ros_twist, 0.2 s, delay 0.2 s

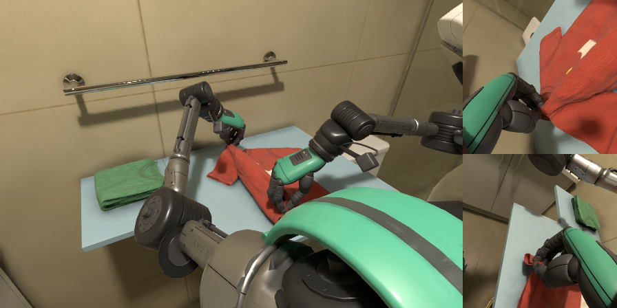R 332 38 63, 0 1 -100, 35 94 1, 0, tips 15 45 122, 20 58 125, 4 56 125, -12 52 122, -27 54 109. L 629 37 64, 28 -2 -96, 0 100 -2, 0, tips 9 -51 119, 20 -56 124, 2 -59 126, -12 -52 122, -28 -55 109. Base. Camera 7 336 467, 76 -37 -54, -44 -90 0

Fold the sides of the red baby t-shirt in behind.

right_twist: {linear: {x: -0.020, y: 0.065, z: 0.103}, angular: {x: 0.00, y: 0.00, z: 0.00}}
right_gripper: {position: 0.000}
right_thumb: {thumb_x: 0.000, thumb_y: 0.000, thumb_z: 0.000}
right_index: {index_x: 0.000, index_y: 0.000, index_z: 0.000}
right_middle: {middle_x: 0.000, middle_y: 0.000, middle_z: 0.000}
right_ring: {ring_x: 0.000, ring_y: 0.000, ring_z: 0.000}
right_little: {little_x: 0.000, little_y: 0.000, little_z: 0.000}
left_twist: {linear: {x: -0.021, y: 0.063, z: 0.097}, angular: {x: -0.01, y: -0.06, z: -0.05}}
left_gripper: {position: 0.000}
left_thumb: {thumb_x: 0.000, thumb_y: 0.000, thumb_z: 0.000}
left_index: {index_x: 0.000, index_y: 0.000, index_z: 0.000}
left_middle: {middle_x: 0.000, middle_y: 0.000, middle_z: 0.000}
left_ring: {ring_x: 0.000, ring_y: 0.000, ring_z: 0.000}
left_little: {little_x: 0.000, little_y: 0.000, little_z: 0.000}
cmd_vel: {linear: {x: 0.000, y: 0.000}, angular: {z: 0.00}}
